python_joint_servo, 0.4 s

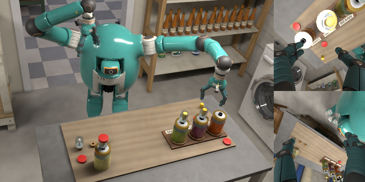R joints 130 60 -53 106 136 -115 -56, 283 -114 397, 0 0 -100, -85 53 0, 126, tips 0 -75 146, 12 74 147, -12 74 147. L joints 115 96 -91 72 -74 101 -110, 448 547 238, 0 0 -100, -34 -94 0, 84, tips 0 51 145, 12 -49 146, -12 -50 146. Torso joints 462. Base. Camera 1677 14 1259, -77 8 -63, 3 99 10
right.servo_j([2.276, 1.053, -0.919, 1.853, 2.368, -2.006, -0.971])
right.gripper.move(0.126)
right.move_thumb(0.000, -0.075, 0.146)
right.move_index(0.012, 0.074, 0.147)
right.move_middle(-0.012, 0.074, 0.147)
left.servo_j([2.000, 1.679, -1.583, 1.262, -1.296, 1.765, -1.912])
left.gripper.move(0.084)
left.move_thumb(0.000, 0.051, 0.145)
left.move_index(0.012, -0.049, 0.146)
left.move_middle(-0.012, -0.050, 0.146)
torso.move(0.462)
base.move(0.000, 0.000, 0.000)

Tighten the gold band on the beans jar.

right.servo_j([2.282, 1.054, -0.917, 1.851, 2.370, -2.009, -0.969])
left.servo_j([2.143, 1.585, -1.585, 1.327, -1.244, 1.851, -1.702])
left.gripper.move(0.085)
left.move_thumb(0.000, 0.052, 0.145)
left.move_index(0.012, -0.050, 0.146)
left.move_middle(-0.012, -0.051, 0.146)
torso.move(0.461)
